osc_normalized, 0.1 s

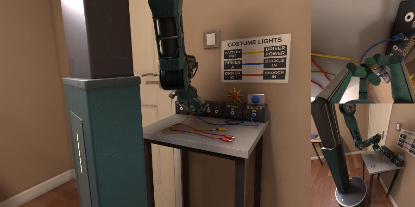R 398 217 43, 45 -13 -88, 85 -23 47, 21, tips 0 28 104, 12 7 134, -12 7 134. Base. Camera -265 -487 273, 52 84 -18, 84 -54 -5

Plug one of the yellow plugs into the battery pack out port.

[-0.011, 0.139, 0.004, 0.002, -0.001, 0.157, 0.92, 0.000, 0.000, 0.000, 0.000, 0.000, 0.000, 0.000, 0.000, 0.000, 0.000, 0.000, 0.000]
